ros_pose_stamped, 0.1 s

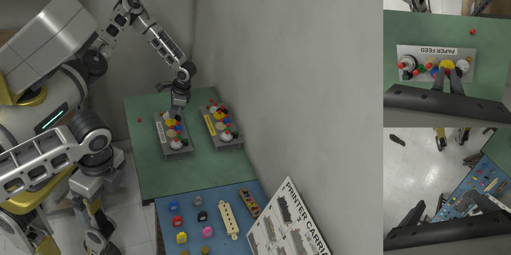R 379 -140 437, 0 0 -100, 0 100 0, 110. L 190 488 100, -19 -12 -97, -53 85 0, 14. Base. Camera 733 -484 1129, -30 64 -70, 88 47 5
right_pose: {position: {x: 0.3789, y: -0.1396, z: 0.4365}, orientation: {x: 0.000, y: 1.000, z: 0.000, w: 0.000}}
right_gripper: {position: 0.1100}
left_pose: {position: {x: 0.1896, y: 0.4884, z: 0.0999}, orientation: {x: 0.273, y: -0.955, z: 0.031, w: 0.110}}
left_gripper: {position: 0.0138}
base: {forward: 0.0000, left: 0.0000, turn_left: 0.000}

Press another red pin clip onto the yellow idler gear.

left_pose: {position: {x: 0.1884, y: 0.4892, z: 0.0998}, orientation: {x: 0.273, y: -0.955, z: 0.031, w: 0.110}}
left_gripper: {position: 0.0000}
base: {forward: -0.0002, left: 0.0000, turn_left: 0.000}
